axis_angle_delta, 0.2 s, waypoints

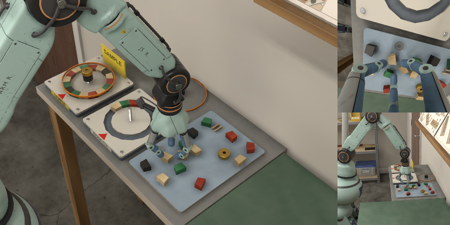R 431 -77 50, 1 1 -100, 97 -23 1, 34, tips 0 -25 147, 22 13 147, -22 12 146. Base. Camera -82 -757 1002, 43 58 -69, 80 -60 -1

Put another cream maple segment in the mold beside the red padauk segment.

position: 0.0 -0.1 -0.2; rotation: -0.66 -0.15 -0.73 0.4; gripper: 3.4; thumb: 0.0 0.0 0.0; index: 0.0 0.0 0.0; middle: 0.0 0.0 0.0
base: 0.0 0.0 0.0
